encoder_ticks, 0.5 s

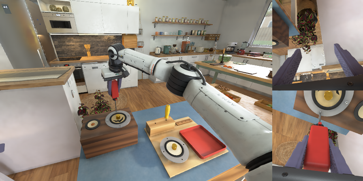R joints 101 19 -87 44 -96 81 -158, 714 -216 305, 38 1 -93, -4 100 0, 42. L joints 130 70 -124 128 -116 49 -125, 535 246 308, 74 -20 -64, 26 97 0, 80. Torso joints 400. Base. Camera 147 -45 599, 77 -45 -45, -50 -87 0
3194,2269,1059,2548,952,2975,254,42,3522,2840,639,3500,727,2611,623,80,400,0,0,2048

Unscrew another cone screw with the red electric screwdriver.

3185,2266,1057,2538,954,2969,248,32,3521,2836,639,3496,729,2610,623,80,399,0,0,2048
